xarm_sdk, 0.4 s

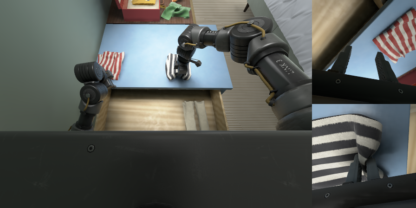R 613 -149 817, 6 0 -100, -100 0 -6, 11. L 495 240 912, 41 -4 -91, 79 51 34, 50. Base. Head 0 66. Camera 109 0 1488, 41 0 -91, 0 -100 0
right.set_servo_cartesian([613.3, -149.3, 816.8, -176.8, -0.1, -90.2])
right.set_gripper_position(84)
left.set_servo_cartesian([495.4, 240.0, 912.2, 159.6, 13.8, 117.4])
left.set_gripper_position(386)
base.move(0.0, 0.0, 0.0)
head.move(-0.1, 66.1)

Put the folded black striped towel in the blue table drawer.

right.set_servo_cartesian([612.4, -149.2, 827.0, -176.8, -0.1, -90.2])
right.set_gripper_position(45)
base.move(-0.1, 0.0, 0.0)
